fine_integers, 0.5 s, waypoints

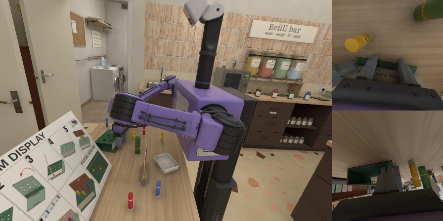R 384 -242 34, 23 68 -70, -95 32 -1, 2. L 392 -164 15, -2 1 -100, 32 95 0, 49. Base. Camera 308 599 512, -18 -92 -36, -98 16 9
38381,-24163,3352,-14173,19640,5944,178,39186,-16364,1480,-5004,-30796,-27,4860,0,0,0

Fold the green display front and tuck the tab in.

38271,-24240,1970,-14269,19795,5928,3,39336,-16207,280,-4928,-30637,-76,4888,3,-1,-2
